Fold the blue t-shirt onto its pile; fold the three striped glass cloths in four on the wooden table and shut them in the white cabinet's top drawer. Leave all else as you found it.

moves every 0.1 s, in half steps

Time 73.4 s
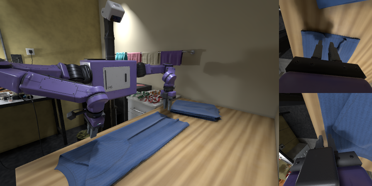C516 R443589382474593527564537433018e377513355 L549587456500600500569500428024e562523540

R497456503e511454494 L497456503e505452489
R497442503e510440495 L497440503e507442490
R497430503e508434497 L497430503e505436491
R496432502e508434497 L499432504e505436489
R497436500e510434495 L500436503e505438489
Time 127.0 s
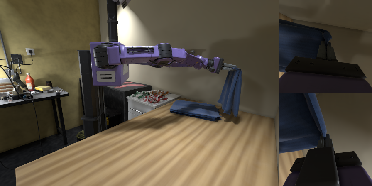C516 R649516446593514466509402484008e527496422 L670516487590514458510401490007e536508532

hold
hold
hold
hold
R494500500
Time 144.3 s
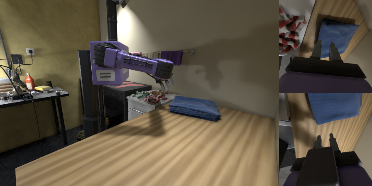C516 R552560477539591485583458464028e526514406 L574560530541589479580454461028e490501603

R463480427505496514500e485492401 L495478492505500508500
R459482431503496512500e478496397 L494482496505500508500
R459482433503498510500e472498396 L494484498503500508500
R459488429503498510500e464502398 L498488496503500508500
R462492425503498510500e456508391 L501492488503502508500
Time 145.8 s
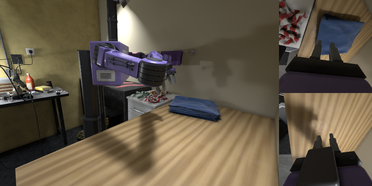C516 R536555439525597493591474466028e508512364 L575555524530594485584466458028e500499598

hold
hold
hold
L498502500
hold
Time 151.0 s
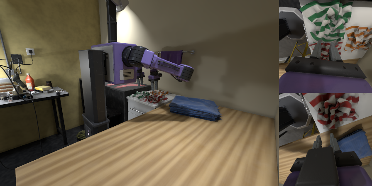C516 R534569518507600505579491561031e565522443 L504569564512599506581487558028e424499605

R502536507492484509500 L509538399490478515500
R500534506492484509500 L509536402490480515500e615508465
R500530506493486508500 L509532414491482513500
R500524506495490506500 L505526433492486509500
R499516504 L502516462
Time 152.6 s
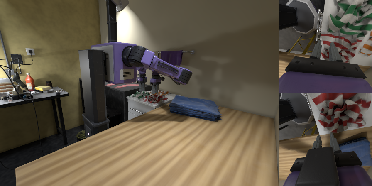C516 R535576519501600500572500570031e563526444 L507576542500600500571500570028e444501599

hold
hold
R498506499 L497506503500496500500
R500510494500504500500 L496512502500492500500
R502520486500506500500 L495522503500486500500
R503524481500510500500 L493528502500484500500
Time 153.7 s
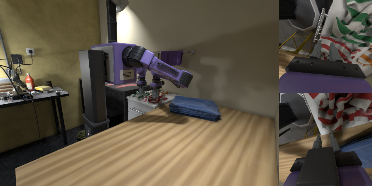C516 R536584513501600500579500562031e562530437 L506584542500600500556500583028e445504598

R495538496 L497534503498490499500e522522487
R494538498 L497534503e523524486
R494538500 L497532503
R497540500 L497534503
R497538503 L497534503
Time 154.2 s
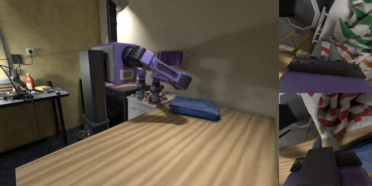C516 R536592513500600499580500560031e560533436 L506591543500600500552500585028e445508598

R501532508 L499536502
R505526518e492512485 L499532502
R510516528 L499524502
R513510530 L497516503
R510508525 L499514502
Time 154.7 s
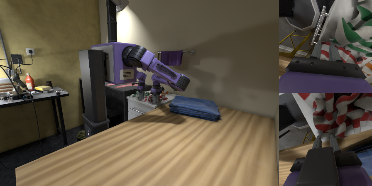C516 R537597516500600499580500560031e559535439 L506597543500600500552500585028e445511597

R505510515 L499516502
hold
R499508502
hold
hold
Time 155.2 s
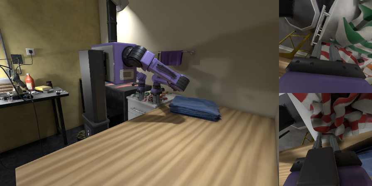C516 R538598517500600500580500560031e559536440 L506598542500600500552500585028e446512597

hold
R497504503 L497506503
R497506503 L497508503e522508487
Le522508487
R499504502
hold
R499502502
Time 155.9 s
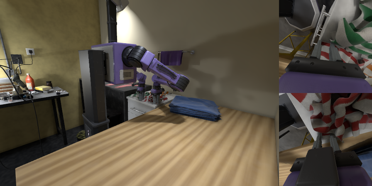C516 R538599517500600500580500560031e558536440 L506599543500600500552500585028e446512597

hold
L499504502
L499506502
L499508502
R499504502
hold
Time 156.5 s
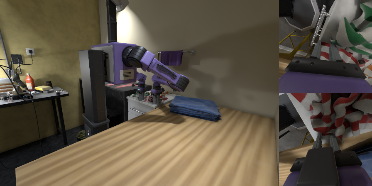C516 R538599517500600500580500560031e558536440 L506600542500600500552500585028e446513597

L497504503
hold
hold
R497504503
R497506503 L497506503
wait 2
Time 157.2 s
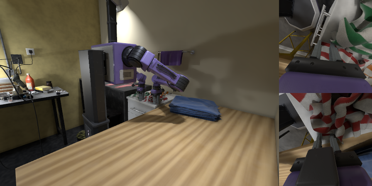C516 R538600517500600500580500560031e558536440 L506600542501600500552500585028e446513597

hold
R500502503500500500497 L497506503500498500497
hold
L497506503500500500497
R497502503500500500497
L499506502500500500497
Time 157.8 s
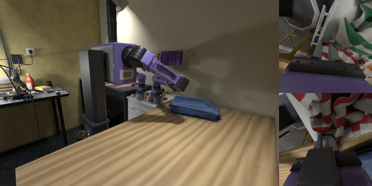C516 R538600517500600500580500560025e558536440 L506600542501600500552500585023e446513597

R497502503500500500497
L499506502500500500497
R499502502500500500497
L497506503499500502497
R499502502500500500497
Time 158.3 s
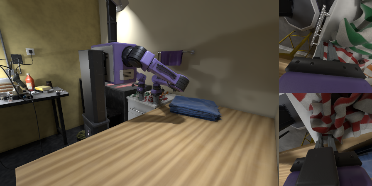C516 R538600517500600500580500560019e558536440 L506600542501600500552500585016e446513597

L497506503500500500497
R497502503500500500497
L497506503500500500497
R499502502500500500497
L497506503500500500497
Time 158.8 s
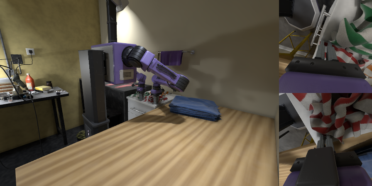C516 R538600517500600500580500560010e558536440 L506600542500600500552500585012e446513597

R500502503500500500497
L499506502500500500497
R497502503500500500497
L500506503499500502497
hold
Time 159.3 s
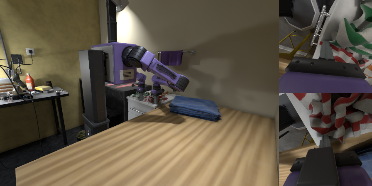C516 R538600517500600500580500560000e558536439 L506600542500600500552500585000e446513597

L499506504500500500500
L497506503
hold
hold
R500496503 L499500504
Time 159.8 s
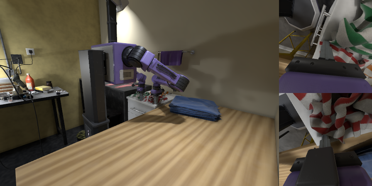C516 R538600517500600500580500560000e558536439 L506600542500600500552500585000e446512597

R500492503 L499496504
R502492504 L499494504
hold
L499500502
hold
hold
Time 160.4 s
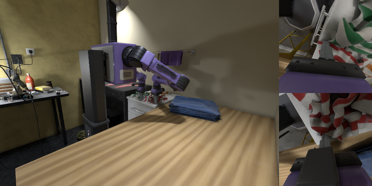C516 R538599518500600500580500560000e559536440 L506599543500600500552500585000e446512597

hold
R503502505498500499540 L502502504500504500540e522506487
R508500509498500499540 L506502505500510500540e522508487
R511500512500500500540 L511502509500514500536
R512502513500502500511 L511504509500516500500
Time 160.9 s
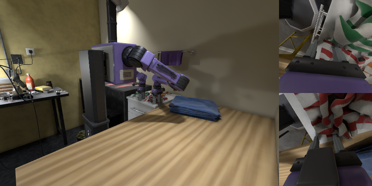C516 R540598518501600500580500560048e559536441 L507599543500600500556500583050e446513597

R514502515e499502486 L511502509500516500500
R512502513 L509502508500516500500
R508502509 L508502507
L503504505
R499508504 L500510503
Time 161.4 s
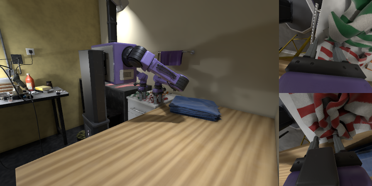C516 R542599520501600500580500559049e558536442 L509599545500600500563500577050e447513596

R497514503 L499514502
R497514503 L499514502
R499510502
hold
hold
hold
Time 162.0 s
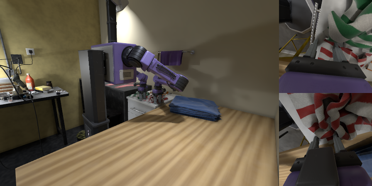C516 R542600521501600500580499559049e558537442 L509600544501600501563499577050e447513596

R499504502499500502497 L497508503499500502497
hold
R499504502499500502497 L496508502499500502497
hold
R500504503500500500497 L496508502499500502497
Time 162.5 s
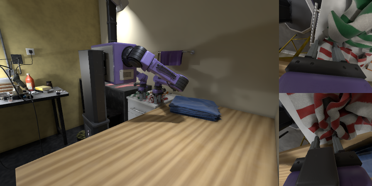C516 R542600521500600500580500559044e558537442 L509600545501600501563499577045e447513596

hold
R499504502500500500497 L496508502499500502497
R499504502
R499504502499500502497 L496508502499500502497
hold
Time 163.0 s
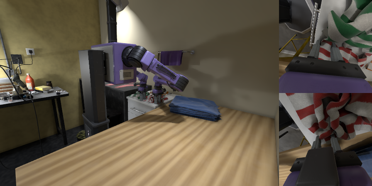C516 R542600521501600500580499560035e558536442 L509600545501600501563499577036e447513596

R499504502499500502497 L497508500499500502497
hold
R499504502500500500497 L496508502497500500497
hold
R499504502500500500497 L496508502499500502497
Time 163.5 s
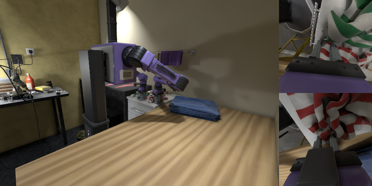C516 R542600520501600500580499560029e558536442 L509600544501600500564499577031e447513596

hold
R497504503499500502497 L496508502499500502497
hold
R499504502499500502497 L496508502499500502497
hold
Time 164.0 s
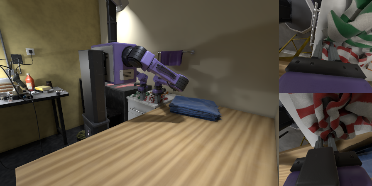C516 R542600521500600500580500560021e558536442 L509600544501600500564499577023e447513596

R499504502500500500497 L496508502499500502497
hold
R499504502500500500497 L496508502499500502497
hold
R500504503500500500497 L496508502499500502497
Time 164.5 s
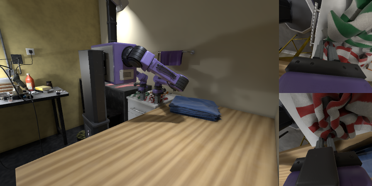C516 R542600520500600500580500560016e558536442 L509600544500600500564500577018e447513596

hold
R497504503500500500497 L497508503500498500497
hold
R497504503499500502497 L497508503500500500497
hold
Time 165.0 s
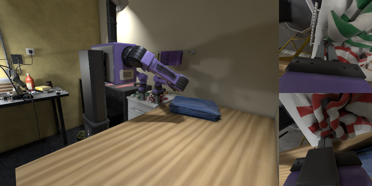C516 R542600520500600500580499560005e558536442 L509600544501600501563499577013e447513596

R500504503499500502497 L496508502499500502497
hold
hold
hold
L496506505499500502493
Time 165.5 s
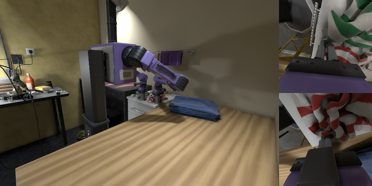C516 R542600521500600500580500560002e558536442 L509600544501600500563499577011e447513596

R500502503 L497506503499500502493
L497506503500500500494
L497506503500500500495
L495506503500500500495
hold
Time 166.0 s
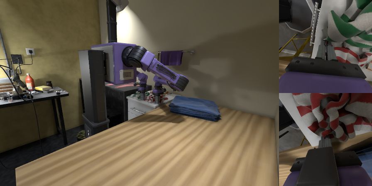C516 R542600521500600500580500560002e558536442 L509599544501600500563500577010e447513596

hold
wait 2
R499492502 L499496502e521502489
R497480500498498499500 L497484500500502503500e519498490
R494460500498494499500e510484477 L498468499500504503500
R493448499500492500500e511480475 L498450499500506500500
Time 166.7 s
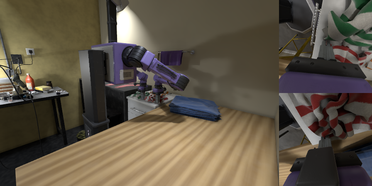C516 R542598520500600500580500560002e559535442 L509598544500600500564500577003e446512596

R493440496500490500500e512476474 L496442499500508500500
R492438493500490500500e515470473 L494438500500508500500
R494438489500490500500e515468471 L490440505500508500500
R495440485500490500500e515468465 L486442509500506500500
R494442479499490502500e514468459 L482444514500506500500
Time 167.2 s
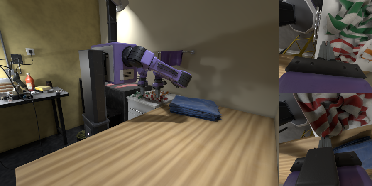C516 R541584518500600501575499566002e562530440 L508584544501600500568500573003e444505599

R494444476497490500500e513468458 L480444517500506500500
R496452478 L480454517500506500500
R497464482498494499500 L482466514499506502500
R498480490 L489482512
hold
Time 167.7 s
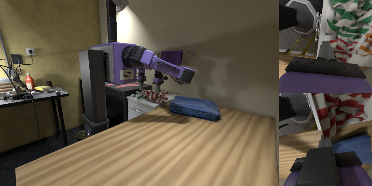C516 R540574514500600500571500570002e564524437 L505574547501600500571500570003e439500601

L496500505502500501500
hold
hold
hold
R499504502500500500509
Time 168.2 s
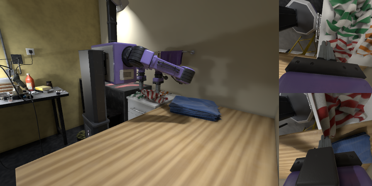C516 R540574514500600500571500570002e564524437 L505574547500600500571500570003e439499601

hold
hold
hold
R501500498
R505498497
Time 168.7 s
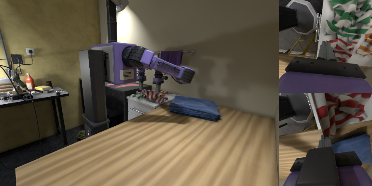C516 R541574513500600500571500570002e564524437 L505574547500600500571500570003e439499601

R507496495
R507494495
R505496494 L497504503
R505496494
R505496494
